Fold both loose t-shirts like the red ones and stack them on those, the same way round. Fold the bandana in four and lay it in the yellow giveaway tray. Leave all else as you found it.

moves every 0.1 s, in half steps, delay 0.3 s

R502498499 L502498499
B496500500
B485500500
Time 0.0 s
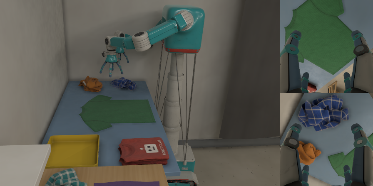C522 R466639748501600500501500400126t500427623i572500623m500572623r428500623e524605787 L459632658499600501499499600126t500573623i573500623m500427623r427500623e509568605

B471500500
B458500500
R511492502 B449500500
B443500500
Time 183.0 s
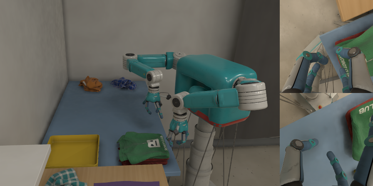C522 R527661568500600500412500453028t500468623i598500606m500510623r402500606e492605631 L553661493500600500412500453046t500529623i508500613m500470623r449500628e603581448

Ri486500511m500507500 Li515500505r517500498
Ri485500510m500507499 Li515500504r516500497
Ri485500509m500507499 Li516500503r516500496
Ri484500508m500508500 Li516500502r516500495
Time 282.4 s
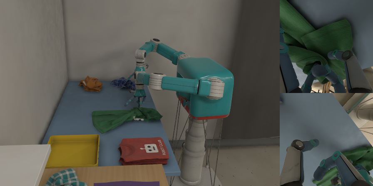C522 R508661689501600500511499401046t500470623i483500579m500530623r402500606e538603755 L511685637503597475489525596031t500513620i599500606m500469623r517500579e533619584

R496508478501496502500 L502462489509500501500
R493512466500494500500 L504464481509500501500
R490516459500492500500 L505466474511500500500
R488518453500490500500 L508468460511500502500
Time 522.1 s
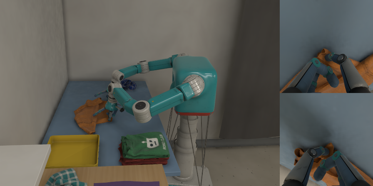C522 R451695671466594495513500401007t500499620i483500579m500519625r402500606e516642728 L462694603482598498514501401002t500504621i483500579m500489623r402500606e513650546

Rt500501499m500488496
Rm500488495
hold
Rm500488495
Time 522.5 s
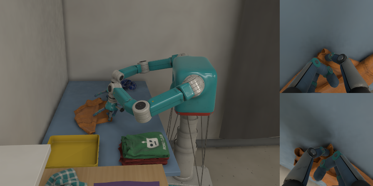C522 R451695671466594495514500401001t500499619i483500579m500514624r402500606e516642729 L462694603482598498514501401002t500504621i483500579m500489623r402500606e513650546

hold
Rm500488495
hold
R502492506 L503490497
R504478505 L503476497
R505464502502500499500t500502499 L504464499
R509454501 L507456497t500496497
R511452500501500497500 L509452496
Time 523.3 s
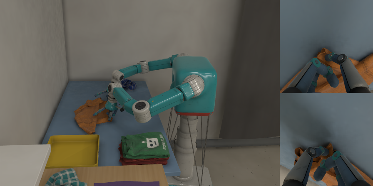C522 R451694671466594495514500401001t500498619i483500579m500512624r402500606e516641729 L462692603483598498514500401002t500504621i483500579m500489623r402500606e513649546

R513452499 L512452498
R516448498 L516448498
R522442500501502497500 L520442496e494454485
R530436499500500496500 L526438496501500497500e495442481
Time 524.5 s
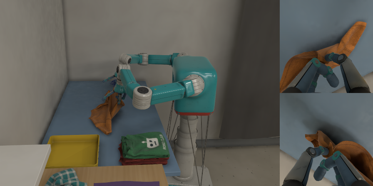C522 R469664669473596497513501401001t500497620i483500579m500511624r402500606e515628734 L479663601488599499514500401002t500504621i483500579m500489623r402500606e512626537

R576498496503500490500e502478512 L575496494500500489500
R572510498501500491500e503494514 L569510497501500491500
R568524499501500491500 L566524498501500491500
R562536499501500491500 L560536500501500491500
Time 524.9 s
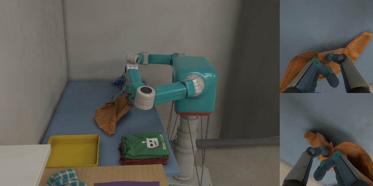C522 R485663668479598498513501401001t500497620i483500579m500511624r402500606e516627736 L495662599495600500514501401002t500504621i483500579m500489623r402500606e515623531

R558544501501500491500 L558544501502500493500
R555548502502500493500 L556548502502500493500
R550546502502500493500 L550546502500500494500
R546544503 L546542503500500496500
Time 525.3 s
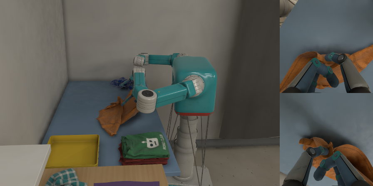C522 R501671668486599499513500401001t500497620i483500579m500511624r402500606e517630739 L511670599502600501514500401002t500504621i483500579m500489623r402500606e518628528

R543542505500500496500 L545540504500500496500
R540538504500500496500 L539538502
R536536503500500496500 L535536501501502497500
R531534503500500496500 L531532503
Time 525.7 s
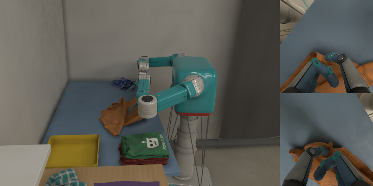C522 R510680668490599499513500401001t500497620i483500579m500511624r402500606e518635740 L520679599505600501514500401002t500504621i483500579m500489623r402500606e519633527

R527532504500500496500 L529532502499500498500
R523528504 L524528501
R520524503501500497500 L520524503499500498500
R513514501 L513514501
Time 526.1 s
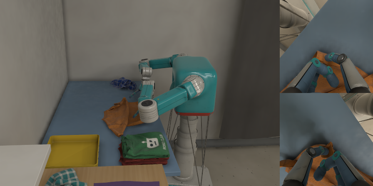C522 R518689669494600499513500401001t500497620i483500579m500511624r402500606e520643741 L527688600507600501513500401002t500504621i483500579m500489623r402500606e520640528

hold
R503498501
hold
hold
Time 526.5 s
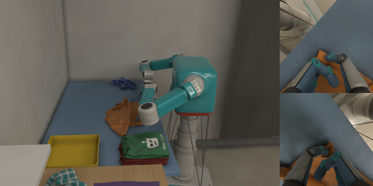C522 R521693669495600500513500401001t500497620i483500579m500511624r402500606e521645741 L530692600508600501513500401002t500504621i483500579m500489623r402500606e521643528

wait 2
Lt500502499m500502498
Lt500512502m500493500
Lt500512502m500493500
Lt500512501m500493499
Lt500512500m500493499
Lt500511500m500492500
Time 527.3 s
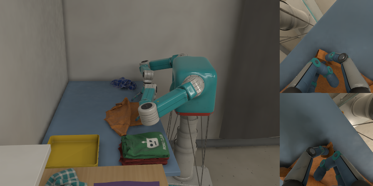C522 R521693669495600500513500401000t500497620i483500579m500511624r402500606e521645741 L530692600508600501513500401006t500508621i483500579m500488623r402500606e521643528

Lt500506498m500490501
Lm500491501
Lt500500499
Lt500502501
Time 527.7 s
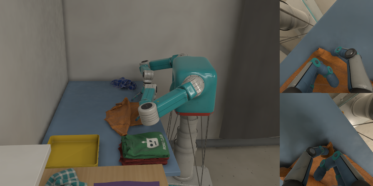C522 R521693669495600500513501401000t500497620i483500579m500511624r402500606e521645741 L530692600508600501513500401034t500525622i483500579m500478622r402500606e521643528

Lt500504503
hold
Rt500495500m500505499
Rt500488502m500507500
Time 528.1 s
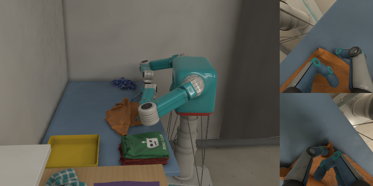C522 R521693669495600500513501401000t500497620i483500579m500511624r402500606e521645741 L530692600508600501513500401045t500529623i483500579m500471623r402500606e521643528

Rt500488502m500507500
Rt500488501m500507499
Rt500488500m500507499
Rm500509500
Rt500496499m500509501
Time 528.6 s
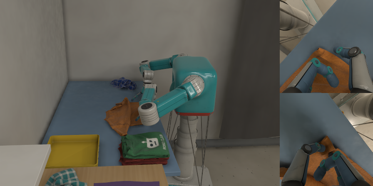C522 R521693669495600500513501401019t500485621i483500579m500517623r402500606e521645741 L530692600508600501513500401046t500529623i483500579m500471623r402500606e521643528

Rt500499499
hold
Rt500497501
Rt500495502
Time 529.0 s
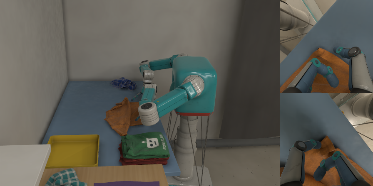C522 R521693669495600500513501401035t500477621i483500579m500526623r402500606e521645741 L530692600508600501513500401046t500529623i483500579m500471623r402500606e521643528

Rt500496502
hold
R502494499t500499501 L501494502
R499480498 L500480500501500502500
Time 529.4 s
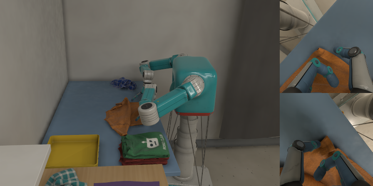C522 R521693669495600500513501401041t500473622i483500579m500528623r402500606e521645741 L530692600508600501513500401046t500529623i483500579m500471623r402500606e521643528

R497464497499500503500 L496464500
R492454497 L491456499500500504500
R485452495499498503500 L485454499498502507500
R474454489500494504500 L473456498498504507500
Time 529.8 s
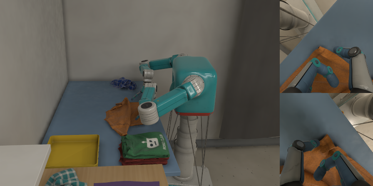C522 R520690669495600500513500401042t500472623i483500579m500528623r402500606e521644741 L530689600508600501513500401046t500529623i483500579m500471623r402500606e520642528

R463456482500490506500 L459458494500506506500
R447458475501484508500 L441462493500508506500
R433460470502478510500 L424464493498510507500
R422466466502472510500 L415468492499512509500
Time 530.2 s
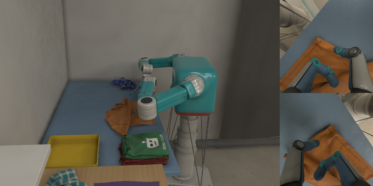C522 R514680667491600499517500401042t500472623i483500579m500528623r402500606e518637739 L523679600503600501511501401046t500529623i483500579m500471623r402500606e518634528

R419474463503470507500 L411476492499512509500
R423486461504472505500 L413488491497512510500
R425496463503472503500 L418496493497514510500
R431502465501474502500 L422504494499514509500
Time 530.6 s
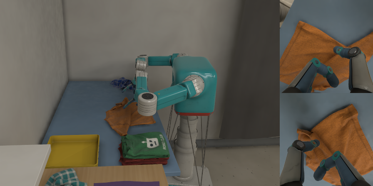C522 R500673660486599498533503406042t500472623i483500579m500528623r402500606e515631734 L508673599498600500503500400046t500529623i483500579m500471623r402500606e518630527

R434508463498476501500 L428512492501514508500
R439516464497476499500 L432520492501512508500
R444520466497476499500 L438524494501512508500
R449522468496480500500 L443526496501512508500
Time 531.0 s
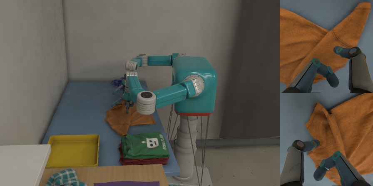C522 R484673652485599497551505414042t500472623i483500579m500528623r402500606e513628724 L489673597492600500493499400046t500529623i483500579m500471623r402500606e517629529

R456522470495482498500 L451526495501510508500
R462522474497484497500 L457524495501508508500
R470520479497488499500 L466520496500508506500
R485512489498492501500 L482512498
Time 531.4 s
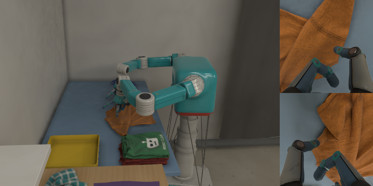C522 R470679644489599491566501425042t500472623i483500579m500528623r402500606e512630711 L474680596486599502484499401046t500529623i483500579m500471623r402500606e516632531

R497502497 L496502500
hold
hold
R501500502 L498496501502490499500
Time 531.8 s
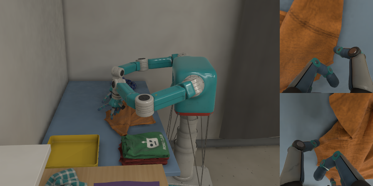C522 R466682641490599490571500429042t500472623i483500579m500528623r402500606e513631706 L469683595484599502480499402046t500529623i483500579m500471623r402500606e515634532

R501502502 L496498500501480497500
R501506502500502500500 L494498500499474498500
R501508502 L491498499499470498500
R499510503 L491498499501466497500
R499510503 L491500499501464497500
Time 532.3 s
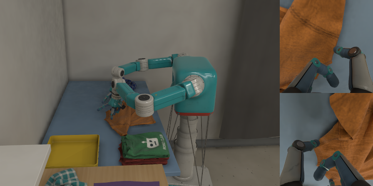C522 R466683642490599490570500429042t500472623i483500579m500528623r402500606e513632707 L469683595485599501490500401046t500529623i483500579m500471623r402500606e515634534

R501512502501500502500 L491502499499466498500
R501512502 L491502499500468500500
R501512502 L494504500500470500500
R501512502 L494508500500472500500
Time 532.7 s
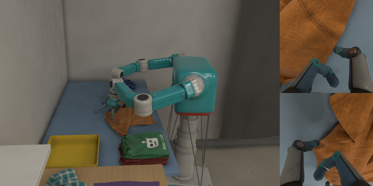C522 R466685642490599490570500429042t500472623i483500579m500528623r402500606e513633707 L467684595486599499512500401046t500529623i483500579m500471623r402500606e513635536

R503514501 L496508500500478500500e495500510
R502514499 L497510497498482501500
R502512499 L497510499498488501500
R500512500 L498512501500492500500
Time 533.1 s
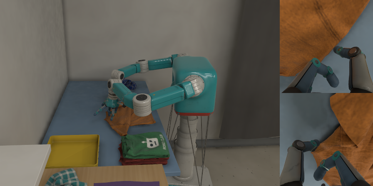C522 R465689643489599490570500429042t500472623i483500579m500528623r402500606e513635707 L465685595488599496534500406046t500529623i483500579m500471623r402500606e512636538

R500510500 L500512500
R502508499 L502514499500498500500
R503506501 L502522499
R503504501 L502526499
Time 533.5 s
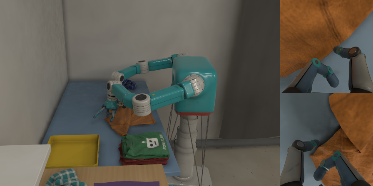C522 R465692643489599490570500429042t500472623i483500579m500528623r402500606e514636706 L463688595488599494544499410046t500529623i483500579m500471623r402500606e512637540

L502518499
R502498499
hold
hold
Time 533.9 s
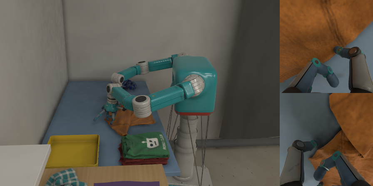C522 R465694643489599490570500429042t500472623i483500579m500528623r402500606e514637706 L464693595489599494545499410046t500529623i483500579m500471623r402500606e512639540

Lt500490502m500507501
hold
Lt500488501m500507501
Lt500484498m500507501
Lt500483496m500508500
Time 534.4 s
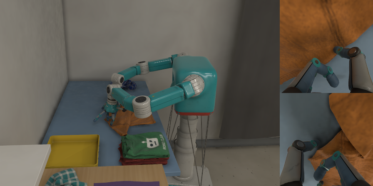C522 R465694643489599490570500429042t500472623i483500579m500528623r402500606e514637706 L463694595488599494545500410039t500525625i483500579m500473623r402500606e512640540

Lt500487496m500509499
Lm500510498
Lm500510497
Lm500510497
